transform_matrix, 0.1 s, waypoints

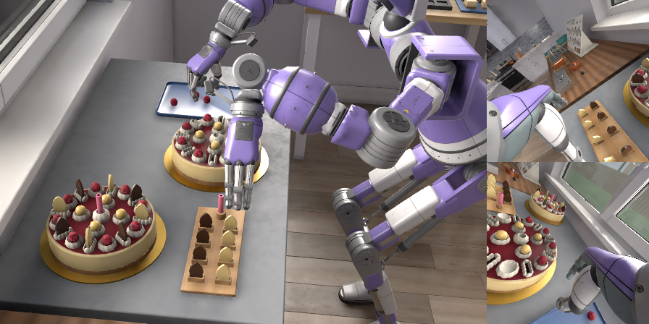R 594 -58 899, 0 0 -100, 87 50 0, 25, tips 16 19 124, 15 74 125, 6 43 74, -10 41 66. L 561 442 983, -1 0 -100, -18 -98 0, 96, tips 15 12 123, 21 -106 124, 4 -106 125, -13 -107 122. Base. Camera 678 1414 1756, -11 -80 -59, -99 10 4
right matrix: -0.498 0.867 0.003 0.594 0.867 0.498 0.003 -0.058 0.001 0.004 -1.000 0.899; gripper: 0.025; thumb: 0.016 0.019 0.124; index: 0.015 0.074 0.125; middle: 0.006 0.043 0.074; ring: -0.010 0.041 0.066
left matrix: 0.983 -0.185 -0.005 0.561 -0.185 -0.983 -0.001 0.442 -0.005 0.002 -1.000 0.983; gripper: 0.096; thumb: 0.015 0.012 0.123; index: 0.021 -0.106 0.124; middle: 0.004 -0.106 0.125; ring: -0.013 -0.107 0.122
base: 0.000 0.000 0.000

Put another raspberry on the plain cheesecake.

right matrix: -0.499 0.867 -0.002 0.586 0.867 0.499 0.000 -0.133 0.001 -0.002 -1.000 0.880; thumb: 0.016 0.019 0.125
left matrix: 0.982 -0.189 -0.002 0.561 -0.189 -0.982 0.004 0.442 -0.003 -0.003 -1.000 0.983
